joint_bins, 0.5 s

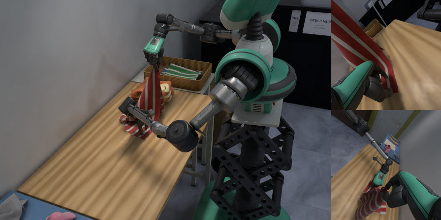R joints 79 31 -57 101 89 -81 -14, 452 10 307, 0 0 -100, 17 98 0, 0, tips 15 40 122, 17 54 123, 7 45 63, -10 43 56, -22 42 51. L joints 44 42 -49 86 88 -72 -66, 475 147 38, 0 0 -100, 2 100 0, 17, tips 15 -24 124, 16 -69 125, 7 -43 74, -10 -40 66, -21 -39 60. Torso joints 280. Base. Camera -97 1294 978, 31 -78 -55, -93 -35 -3

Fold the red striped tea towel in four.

128 128 128 128 128 128 128 0 128 128 128 128 128 128 128 128 128 128 128 128 128 128 128 125 122 126 119 125 133 122 46 128 128 128 128 128 128 128 128 128 128 128 128 128 128 128 128 128 128 128
